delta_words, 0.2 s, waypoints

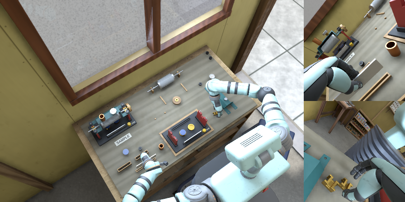R 365 1561 675, 0 100 0, 31 0 -95, 36, tips 12 15 105, 20 64 105, 5 63 106. L -71 1516 360, 0 100 0, 56 0 -83, 0, tips 13 -31 104, 20 -43 106, 6 -44 105. Base. Camera 1609, -2 90 44, 100 3 0

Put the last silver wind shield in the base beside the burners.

R down 1 close 1t500500500i500500500 L right 18 up 39 away 21 tipaway 0t501489496i499505498m499506497 B500500500
